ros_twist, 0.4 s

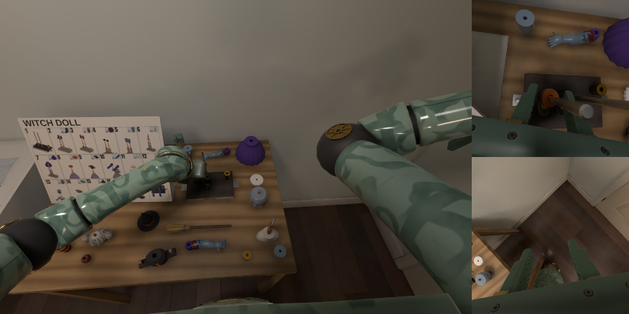R 354 -476 374, 28 -18 -94, -51 -86 1, 52. L 530 112 89, 48 -12 -87, -17 -98 4, 38. Base. Head -3 52. Camera 124 -4 680, 61 -4 -79, -6 -100 0

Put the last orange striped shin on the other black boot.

right_twist: {linear: {x: 0.000, y: 0.000, z: 0.000}, angular: {x: 0.00, y: 0.00, z: 0.00}}
right_gripper: {position: 0.052}
left_twist: {linear: {x: -0.119, y: 0.038, z: 0.082}, angular: {x: -0.02, y: 0.02, z: 0.07}}
left_gripper: {position: 0.038}
cmd_vel: {linear: {x: 0.000, y: 0.000}, angular: {z: 0.000}}
head: {pan: 0.00, tilt: 0.00}
